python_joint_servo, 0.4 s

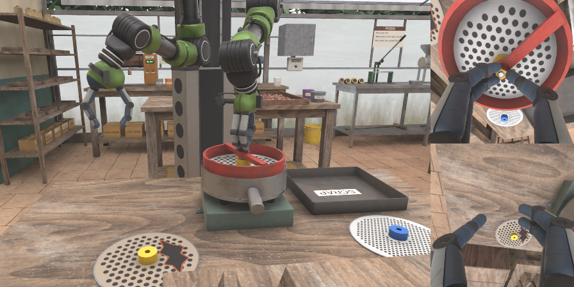R joints 59 -19 121 -29 -75 -132, 196 -513 1032, 0 0 -100, 27 96 0, 50, tips 0 -34 146, 12 33 147, -12 33 147. L joints -55 46 24 -5 -105 -9, 403 -227 968, 3 -7 -100, -43 90 -8, 7, tips 0 14 145, 12 -11 146, -12 -10 146. Torso joints 843. Base. Camera 1016 -774 1189, -78 57 -26, 59 81 0
right.servo_j([1.028, -0.324, 2.116, -0.509, -1.301, -2.312])
right.gripper.move(0.050)
right.move_thumb(0.000, -0.034, 0.146)
right.move_index(0.012, 0.033, 0.147)
right.move_middle(-0.012, 0.033, 0.147)
left.servo_j([-0.960, 0.796, 0.424, -0.094, -1.833, -0.158])
left.gripper.move(0.007)
left.move_thumb(0.000, 0.014, 0.145)
left.move_index(0.012, -0.011, 0.146)
left.move_middle(-0.012, -0.010, 0.146)
torso.move(0.843)
base.move(0.000, 0.000, 0.000)

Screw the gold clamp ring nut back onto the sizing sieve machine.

left.servo_j([-1.031, 0.602, 0.780, -0.557, -1.667, -1.092])
left.gripper.move(0.000)
left.move_thumb(0.000, 0.005, 0.141)
left.move_index(0.012, -0.006, 0.144)
left.move_middle(-0.012, -0.004, 0.143)
